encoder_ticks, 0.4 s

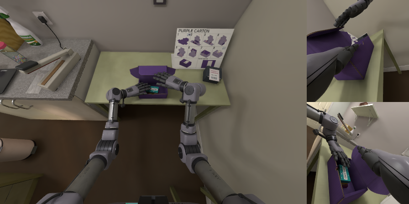R joints 22 -7 102 39 -80 -44, 591 -77 920, 27 34 -90, 54 72 43, 29, tips 56 104 74, 30 143 97, 5 152 103, -20 142 101, -44 120 88. L joints 25 1 76 58 -73 -62, 593 96 793, 14 -42 -90, -47 77 -43, 30, tips 56 -103 74, 30 -144 97, 5 -153 102, -20 -144 97, -44 -122 85. Torso joints 421. Base. Head 0 66. Camera 220 0 1511, 41 0 -91, 0 -100 0
2302,1967,3209,2494,1133,1550,29,56,104,74,30,143,97,5,152,103,-20,142,101,-44,120,88,2328,2060,2917,2705,1220,1343,30,56,-103,74,30,-144,97,5,-153,102,-20,-144,97,-44,-122,85,421,0,0,2048,2048,2798

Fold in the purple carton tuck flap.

2303,1970,3167,2496,1158,1531,29,56,104,74,30,143,97,5,153,102,-20,140,102,-45,123,84,2328,2059,2911,2699,1220,1343,30,53,-104,74,30,-144,97,5,-153,102,-20,-144,97,-44,-121,86,421,0,0,2048,2047,2798
